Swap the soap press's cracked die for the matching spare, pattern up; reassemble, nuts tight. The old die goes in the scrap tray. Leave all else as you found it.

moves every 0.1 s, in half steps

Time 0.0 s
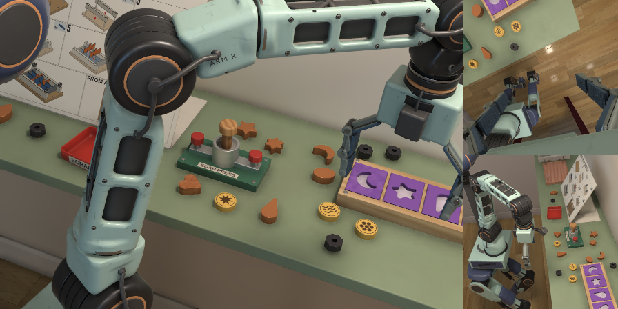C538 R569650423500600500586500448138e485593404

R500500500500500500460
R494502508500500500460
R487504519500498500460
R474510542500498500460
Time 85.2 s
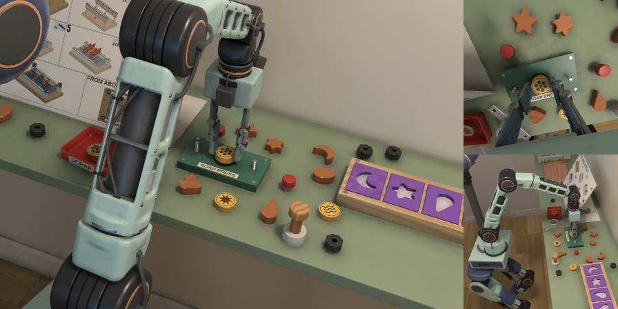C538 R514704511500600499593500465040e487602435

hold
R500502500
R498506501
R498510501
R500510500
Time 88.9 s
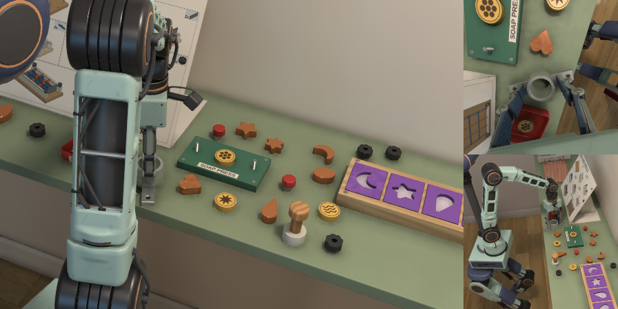C538 R477707497500600499508499400070e472595420

hold
R500500500500500500460
R500500500500500500460
R500500500500500500460
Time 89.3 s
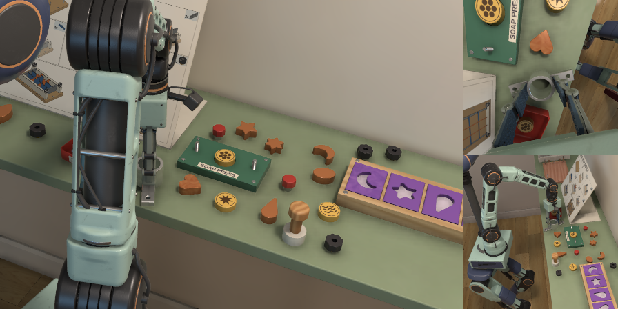C538 R477707497500600500508500400054e472595420

R500500500500500500460
R500500500500500500490
R500500500500500500490
R500500500500500500490
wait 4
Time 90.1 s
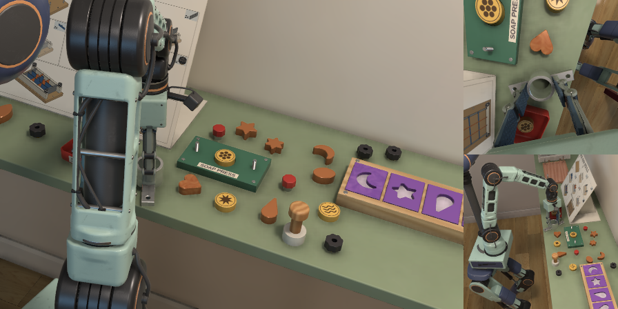C538 R477707497500600500508500400053e472595420

R500490500
R503476501
R510450505500492500500
R524432509500478500500
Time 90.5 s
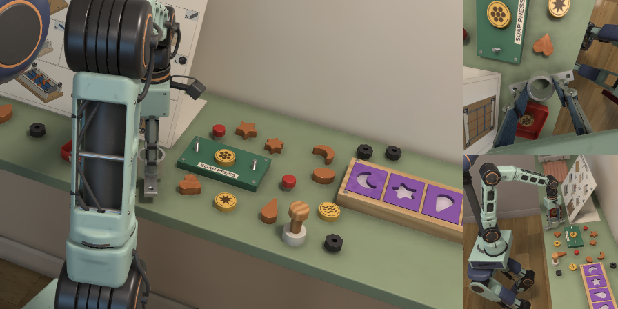C538 R478701497500600500510500401053e472594418

R553438520500454500500
R582460532500430500500
R597484538500416500500
R601496538500412500500
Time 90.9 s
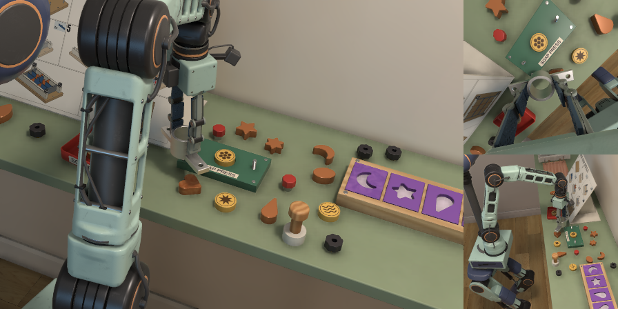C538 R496692504499600499561500421053e476595422

R601500538500412500500
R594504536502418499500
R567512524502440499500
R534518514501468497500
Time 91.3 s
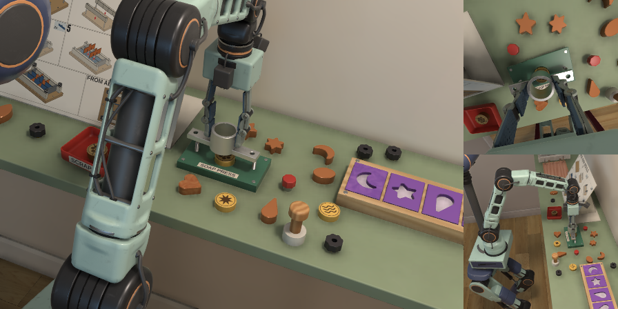C538 R513694511499600499592501461053e484600431

R513512506501486497500
R503504501
hold
hold
hold
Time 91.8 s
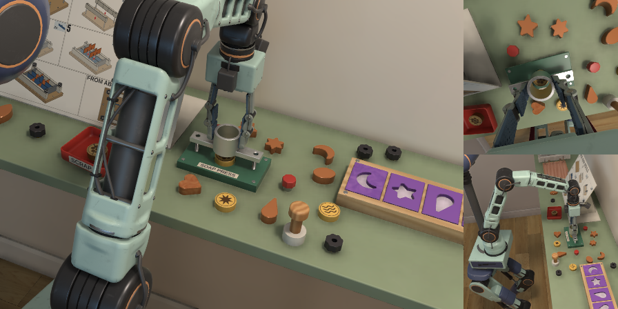C538 R514695511500600500594500465053e485600432

R500502500
R498506501500498500500
R498510501
R500510500
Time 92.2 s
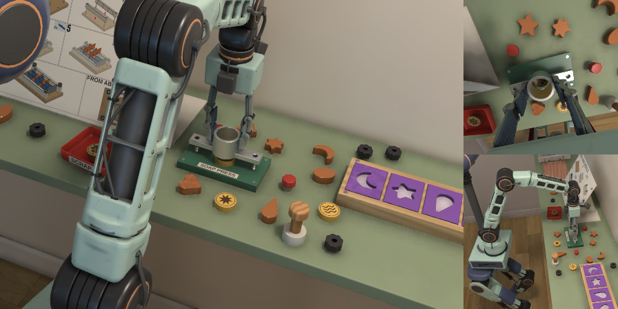C538 R514696511500600500594500466053e485600433

R500510500
R500510500
R500510500
R499510498
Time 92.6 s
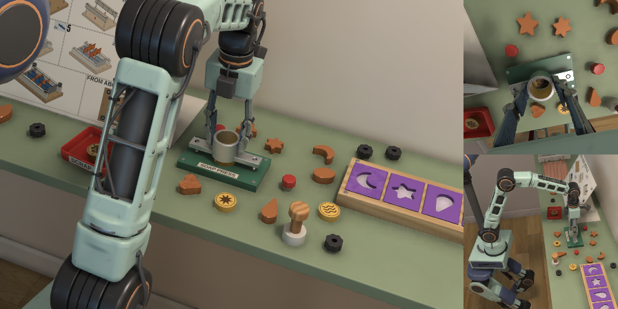C538 R514699511500600500594500466053e486601433

R499510498
R500508500
R500508500
R500510500
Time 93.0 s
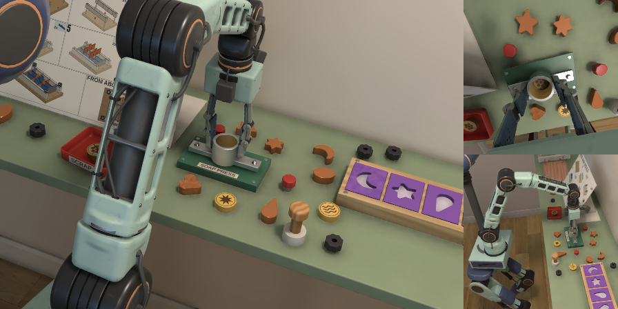C538 R514701511500600500594500466053e486601434

R500510500
R500506500
R500504500
hold
R500500500
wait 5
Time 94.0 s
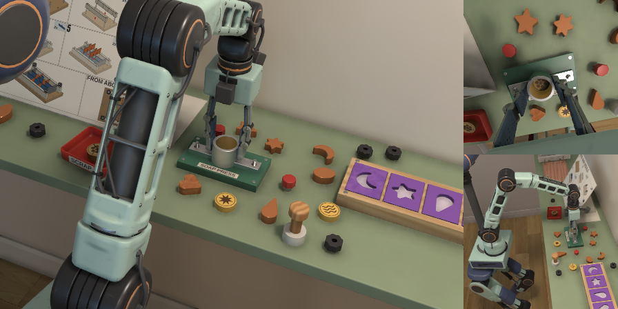C538 R514702511500600500594500466053e486601434

R500500500500500500511
hold
hold
hold
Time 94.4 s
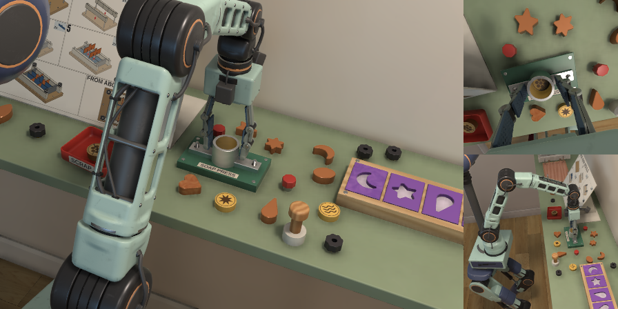C538 R514702511500600500594500466065e486601434

R500498500
R500480500
R501458504500500500480
R497450524
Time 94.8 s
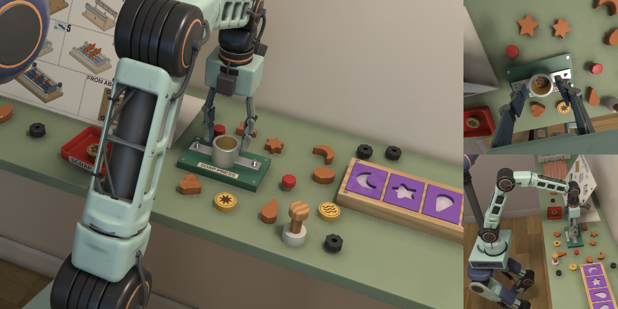C538 R514696512500600500594500465061e485601433

R492460551
R489480575
R488498586500498500500
R490522577
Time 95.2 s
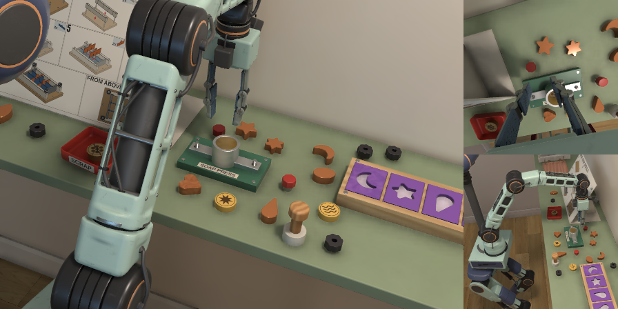C538 R512692526500600499594500466045e487606444

R490540560
R493542536
R498532513503498501500
R501516502
